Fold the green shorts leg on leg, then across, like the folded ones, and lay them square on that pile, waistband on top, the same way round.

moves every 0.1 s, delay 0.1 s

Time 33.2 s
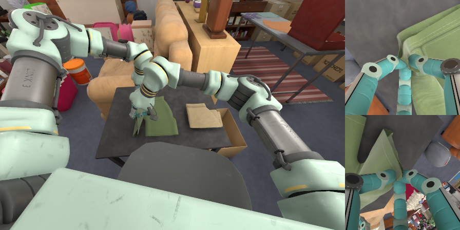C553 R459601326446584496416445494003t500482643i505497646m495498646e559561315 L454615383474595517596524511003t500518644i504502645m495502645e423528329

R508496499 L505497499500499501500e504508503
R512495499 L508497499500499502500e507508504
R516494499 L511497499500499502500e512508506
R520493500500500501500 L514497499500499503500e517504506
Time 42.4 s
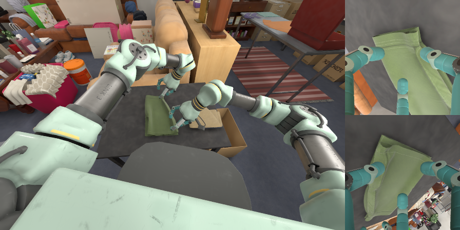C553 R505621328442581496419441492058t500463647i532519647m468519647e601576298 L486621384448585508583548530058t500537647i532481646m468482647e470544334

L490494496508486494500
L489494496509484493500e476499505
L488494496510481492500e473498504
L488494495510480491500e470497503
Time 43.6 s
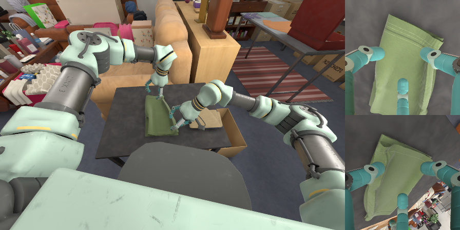C553 R505621329442581496419442493058t500463647i532519647m468519647e602576298 L476617380470595506552511585058t500537647i532481646m468482647e439539335

R501495504500500497500 L485494491505477488500
R501495505500500497500 L485494491504477488500
R501494506500500497500 L486495490503476488500
R501494507501500496500 L487495490503476488500
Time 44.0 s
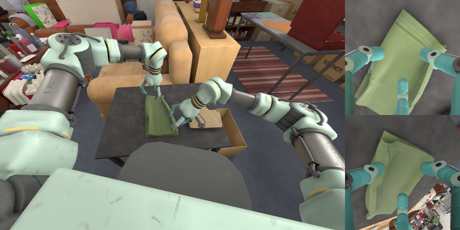C553 R506619331445583496417445493058t500463647i532519647m468519647e600574300 L471616377483598505526500596058t500537647i532481646m468482647e427540333

R501494508501500496500 L488496490502476489500
R500494508501500495500 L488496490502476489500
R501494509500500495500 L488497489501476489500
R501494510500500495500 L489497489500476489500
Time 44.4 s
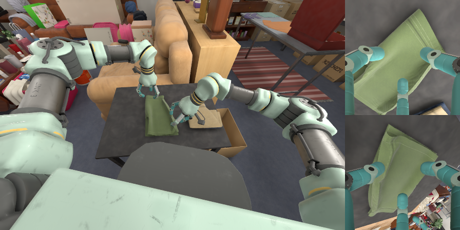C553 R506618334448586496415448492058t500463647i532519647m468519647e598570302 L468615375493600504503496600058t500537647i532481646m468482647e417543330

R500494510500500495500 L490497488500475490500
R499494511501501494500 L491498488499475490500
R498495511501501494500 L492499488498475491500
R498496512501501494500 L493500488498476491500
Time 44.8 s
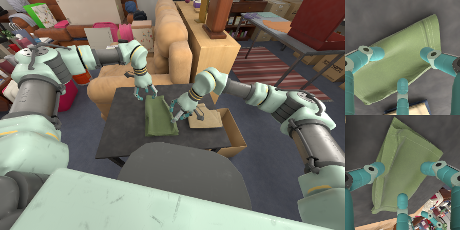C553 R506617337454589497412454493058t500463647i532519647m468519647e595566305 L465615371503600503476498597058t500537647i532481646m468482647e408546326

R497496512500500494500 L494501488497476492500
R497497513500500494500 L495501488497475493500
R496497513500500494500 L496501488497475493500
R496498512501500494500 L497501487497475494500
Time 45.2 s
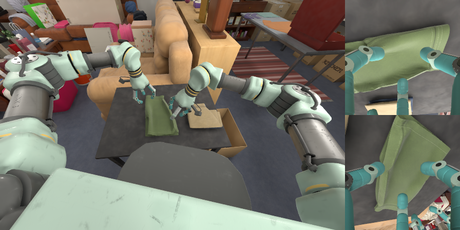C553 R505616342460592497409460493058t500463647i532519647m468519647e590562308 L463616368512599502448505585058t500537647i532481646m468482647e402550323

R495499512501500494500 L498501487496476495500
R494500512501501494500 L499502487496476496500
R493501513501501494500 L500503488496476497500
R493501512501500494500 L500504488496475497500
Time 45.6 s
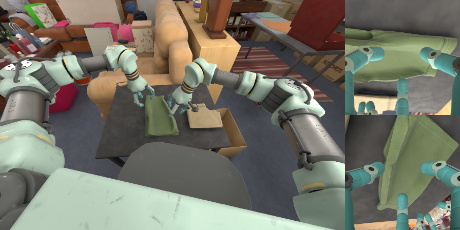C553 R503617346466594497406466493058t500463647i532519647m468519647e584559310 L463617364516599501430511570058t500537647i532481646m468482647e398553320

R493501512501500494500 L501503488496475498500
R492502511500500494500 L501503488496475499500
R492503511500501494500 L502503489496476499500
R492503511501500494500 L502504489495476500500
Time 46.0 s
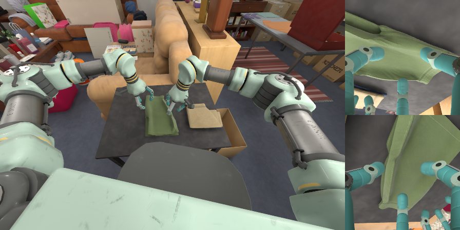C553 R501618350472596497404472493058t500463647i532519647m468519647e577557313 L463618361517598501414515548058t500537647i532481646m468482647e396555319

R492503511501500495500 L502504490495476500500
R492503510501500495500 L503503490496476500500
R493503509 L503503491496476499500
R493503508501501496500 L503503491496477499500
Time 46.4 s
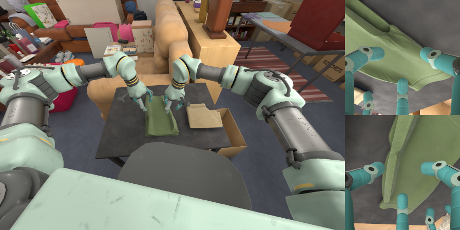C553 R498619354478597498403477493058t500463647i532519647m468519647e569556314 L464620358517598501404517523058t500537647i532481646m468482647e395557318

R494503507 L502503492496479500500
R494503505500500497500 L503502493497482500500
R495503505500500497500 L502502494498485500500
R496502503 L502501495498488500500
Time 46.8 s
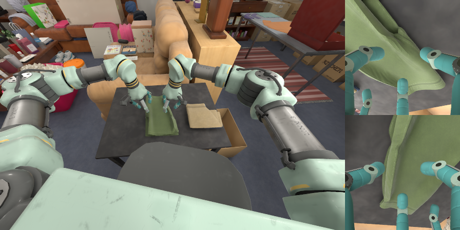C553 R497621356481598498402481493058t500463647i532519647m468519647e564556315 L464621356518598501402518502058t500537647i532481646m468482647e395559317

R497501502 L502500496499492500500
R498500501501500499500 L502499497499495500500
hold
hold
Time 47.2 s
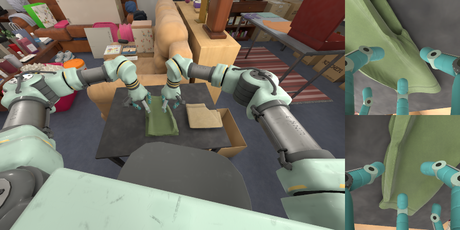C553 R496621357482598499402482493058t500463647i532519647m468519647e562555315 L465621355518598501402518494058t500537647i532481646m468482647e395560317

hold
hold
hold
R501498499
R502498499 L502499499
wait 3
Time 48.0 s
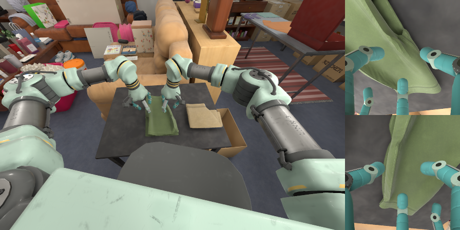C553 R496621357483598499402482493058t500463647i532519647m468519647e562555315 L465622355518598501402518494058t500537647i532481646m468482647e395560318

hold
R501503498 L502503499
R501508498500500499500 L502508499500500501500
R501513499 L503512499
R500514499500500498500 L503513499500500502500
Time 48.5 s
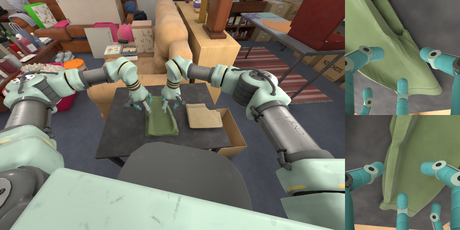C553 R496623357483599499402483493058t500463647i532519647m468519647e562557315 L466624355517599501402517494058t500537647i532481646m468482647e396561318

R500514499 L502513500
R500514499500500498500 L502513500500499502500
R501514499 L502514500
R500514499 L503513499500500502500
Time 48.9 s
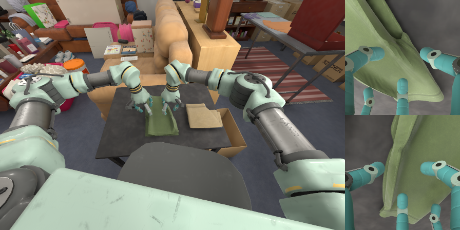C553 R496628357485599499401485493058t500463647i532519647m468519647e560559315 L466628356515599501401515493058t500537647i532481646m468482647e397564318

R501511498500500499500 L502511499
R500509498 L502508499
R501506499 L501507499
R501506499 L500506499
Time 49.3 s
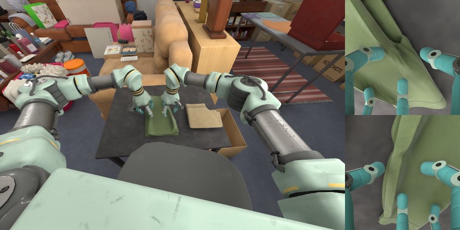C553 R496632357486599498401486493058t500463647i532519647m468519647e559561315 L466632356514599501401514493058t500537647i532481646m468482647e398565319

R501506499 L500506499
R501506499 L500506499
R501506498 L501506499
R501505498 L501505499
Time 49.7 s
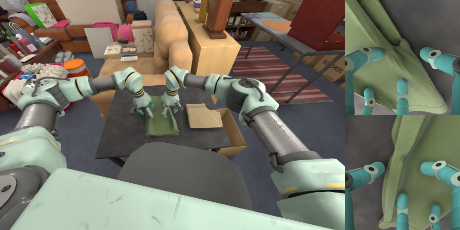C553 R496635357486599498401486493058t500463647i532519647m468519647e558563314 L466635356514599501401514493058t500537647i532481646m468482647e398567319

L501503499
R501501499
hold
hold
hold
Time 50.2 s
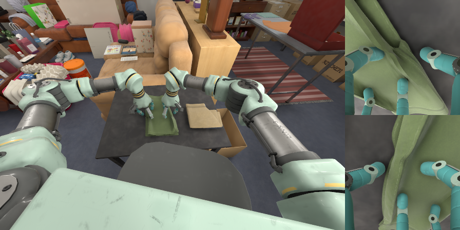C553 R496635357486599498401486493058t500464647i532519647m468519647e558563315 L466635356514599501401514493058t500537647i532481646m468482647e399567319

hold
R499500499500500502500t500502499i497498499m503498499 L501499499500500499500t500498500i498501500m503501500
Rt500507498i491495497m509495497 L502499499500500498500t500493498i492505498m509505498
R498500499500500504500t500515496i482490494m518489494 L503499499500500497500t500485496i482510494m519510494
R498499498500500504500t500516495i481489493m519489493 L503499499501500496500t500483495i480512493m520511492
R498498498500500504500t500519493i478487490m523487489 L503499499501500496500t500483494i479512491m521512490
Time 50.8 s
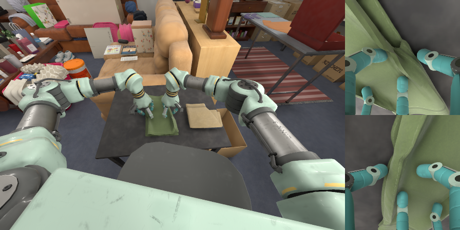C553 R495636357484599498402484493033t500474644i521512643m479512643e559564314 L467636356516599501401516494033t500526644i521488643m480488643e398568318

R498498498500500504500t500514496i485491494m515491494 L503498499501500496500t500492499i491505498m508505498
R498498498500500504500t500506500i495497500m505497500 L503498499500500496500t500501503i503498504m496498504
R498499499500500504500t500499503i503502504m497501504 L503498499500500496500t500505504i508495506m492495506
R498499499500500504500t500496503i506504505m494503505 L503499499t500505503i508495505m492495505
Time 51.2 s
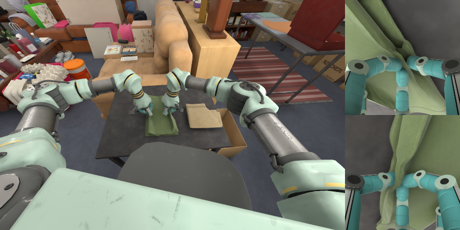C553 R494636357480598498402480493003t500487641i507504639m493504639e560566314 L468636356520598501402520494013t500517643i511493641m489494641e397569317

R498499499t500492504i510506506m490506506 L503499499500500497500t500505502i507496503m493496503
R498499498500500503500t500490504i512507506m487508506 L504499499501500497500t500506503i506497503m493496503
R498499498500500503500t500496502i508504504m492505504 L503500499501500496500t500504502i503499502m497498502
R499499498500500504500t500497501i504502502 L503501499501500496500
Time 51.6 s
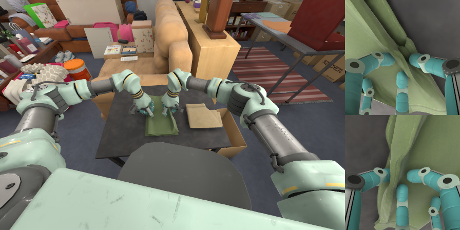C553 R493636357477597498403477493024t500480645i517510645m482510645e561566314 L469635356524597502403524494028t500521645i520489646m480488646e396569317

R499500499500500504500t500499502i500500501m500500501 L503501499500500496500t500497500i494503498m506504498
R498500499500500504500t500499501i499500500m501500500 L504502499500500496500t500490496i485508492m515509493
R498501499499500504500t500504499i493496497m507496497 Lt500488495i483510491m517510491e499502499
R498501498499500504500t500512495i483490491m516491491 L503500499500499496500t500483492i478513486m521512486
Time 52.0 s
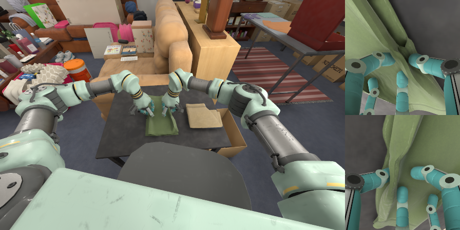C553 R493635358473596498404473493025t500481646i519511647m481511646e563568314 L470636356528596502404528494011t500515643i511493642m489493643e395571316

R498500498t500517492i477487486m523487486 L503499500t500486493m516510489
R498499498500500503500i483490490m517490490 L503498499500500497500t500489495i488507493m511507494
Rt500507497i492495496m508495496 Lt500492497i492505496m507505497
Rt500504499i497497499m502498500 Lt500495498i495503498m504503498
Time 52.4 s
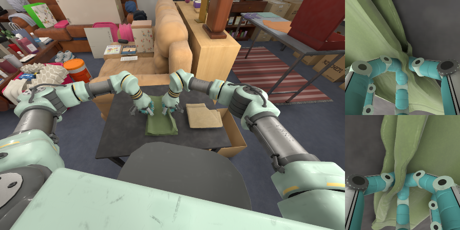C553 R492635357470595497405469494000t500489642i506504641m495504640e563569313 L470635356531595502405531493001t500512643i506496640m495496640e395570315

Rt500502501i500499501m499500502 L501499499t500497499i498501500m501501500
Rt500500501i502501502m497501503 Lt500499501i501500502m498500502
Rt500500501i503501502m496501503 Lt500501501i503499502m496499503
Ri503501502 Lt500501501i503499502m496499502
Rt500499501i503501502m497501502 Lt500501501i503499502m496499502
Lt500502502i503499502
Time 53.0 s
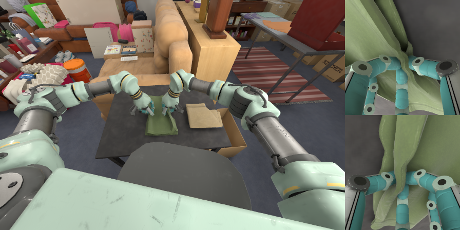C553 R492636357469595498405469494007t500488645i510506645m490506644e563569313 L470635356531595502405531494007t500512644i509494644m490494644e394570315

R502497499500500499500t500498501i503502501m497502501 L500499499500500501500t500503502i503499502m497499502
R503496499500500498500t500497501i503502501m497502501 L499497499500500502500t500504502i504498502m496498502
R503495499501500497500t500489502i509505502m491505502 L498496499500500504500t500511502i510495502m490495502
R504494499501500496500t500494501i504502501m496502501 L497495499500500504500t500506501i504498501m496498501
R504494499501500496500t500488501i509505501m491505501 L497495499500500504500t500513501i509495501m491495501
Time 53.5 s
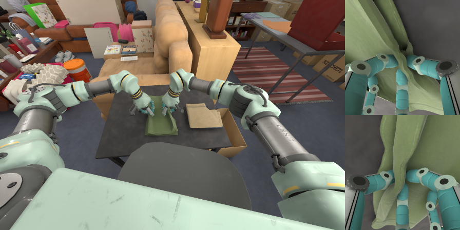C553 R492635357471596498404471493022t500481646i516509646m483509646e563567314 L470634356528596502404529494023t500519646i517490646m483490646e395569316

R504495499500500496500t500494500i502501500m498501500 L497496498500500504500t500506501i502499500m498499500
R504497499500500496500t500491500i508505500m492505500 L497496498500500504500t500510500i508495500m492495500
R504498499500500496500t500499500i502502500m498502500 L497497499500500504500t500501500i502499500m498499500
R504498499501500496500t500494500i507504500m493504500 L497497499500500504500t500506500i507496500m493496500
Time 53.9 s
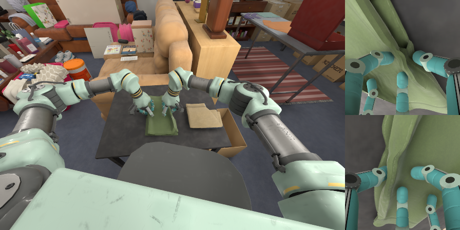C553 R494634357476597498403476493037t500472646i522513646m478513646e562565314 L468634356524597502403524494038t500528646i522487647m477487646e395568316

R504498499501500496500t500499500i503501500m497501500 L497498499500500504500t500501500i503499500m497499500
R504498499501500496500t500493500i507504500m493504500 L497498498500500505500t500506500i507496500m493496500
R504498499500500496500t500499500i502501500m498501500 L497498498500500505500t500501500i502499500m498499500
R504498499500500496500t500494500i506504500m494504500 L497498499500500505500t500506500i506496500m494496500
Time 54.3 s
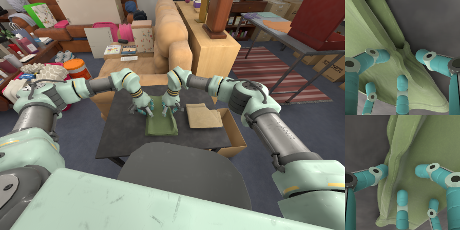C553 R495634357480598499402480493047t500468646i527516647m473515646e561564314 L467634356520598501402520493047t500532647i527484647m473485647e396567317

R504498499500500496500 L497499499499500504500
R503500498500500496500t500496500 L498500499499500504500i504498500
R502501498501500496500 L499501499500500504500
R501503499501500496500 L501502499500500504500
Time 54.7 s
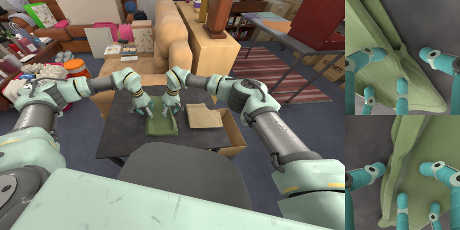C553 R496634357484599498402484493057t500464647i532518647m468518647e559563314 L466634356516599501402516493057t500536647i532482647m468482647e398566318

R500503499501500495500 L501503500500500504500
R500504499500500495500 L502504500500500504500
R500504499500500496500 L502504500500500505500
R500503498500500497500 L502503499
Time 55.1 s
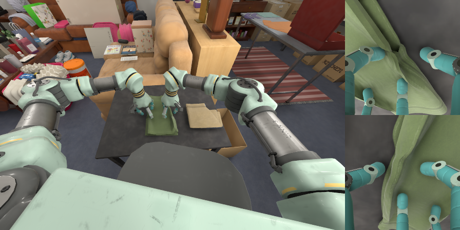C553 R496635357490599499401490493057t500463646i532519647m468519646e556562315 L466635356511599501401511493058t500537646i532482647m468481647e400566320

hold
hold
hold
R500501498i499499500m501499500 L501501499t500499500i498501500m501501500
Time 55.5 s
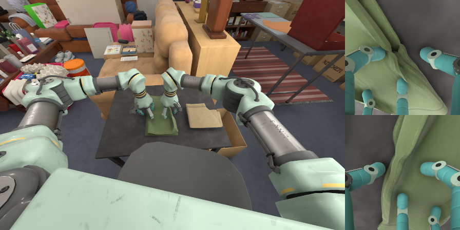C553 R496636358491600499401491493057t500464646i532519647m468519646e555562315 L466636356509600501401509493058t500537646i532482647m468481647e401566321

R499501498500500501500t500505499i493496498m506496498 L502501499500500499500t500495499i493504498m507504498
R499501498500500502500t500513497i483490495m516490495 L502501499500500498500t500487496i483509494m516510494
R498501498t500515495i481489493m519489493 L503501499t500485496i481511493m519511493
R499500499500500503500t500519493i477486489m523487489 L502500499500500498500t500481493i477513489m522513490
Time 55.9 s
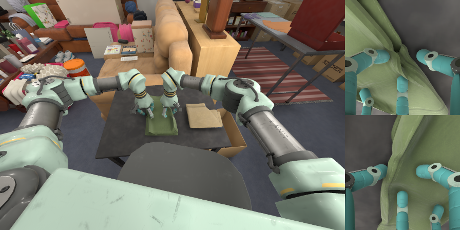C553 R495636357490600499401490493024t500477643i516510641m484509641e555563315 L467636356510599501401510493025t500523643i516490641m484491641e401566321

R499499498t500511497i488493495m512493496 L502498499500500498500t500488497i487508495m513507496
R499498498500500502500t500501502i501500503m499501503 L502498499500500498500t500510505i515492508m485491508
R499499498500500502500t500495504i506503505m494504505 L502498499500500498500t500514507i521488510m479488510
R499499499500500502500t500494504i508504505m492505505 L502499499501500498500i518490507
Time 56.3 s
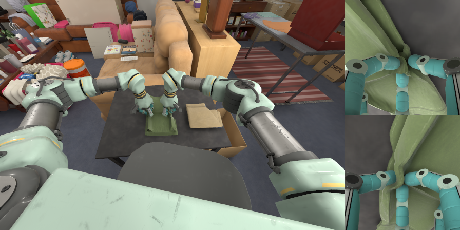C553 R495636357488599499401488493015t500482643i512507642m488507641e556563314 L468636356512599500401512493032t500524645i520488646m479488646e400567320

R499499499500500502500t500494503i508505504m492505504 L502500499t500504502i507496502m494497502
R498500499500500502500t500493503i508505504m492505504 L503501499500500498500t500501501i502499501
R498500499500500502500i507504503m494504503 L503501499500500498500
Rt500493502i505503502m495503502 Li500500501m501500501
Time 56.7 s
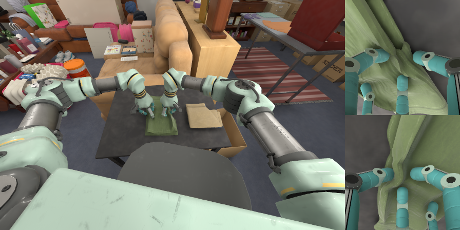C553 R494636357486599499401486493030t500478645i521512646m479512646e556564315 L468636356514599501401514493042t500526646i526485647m474485647e400567320

Rt500492502i504502501 L502502499t500502501i499500501
Ri503502501m497501501 Li499501500m502501500
Rt500492503 Li498501500
Rt500492503 Lm502501499
Rt500492503 Lt500502501i498501499m502501499
Rt500492503i501501500m499501500
Rt500491503 Li498500499
hold
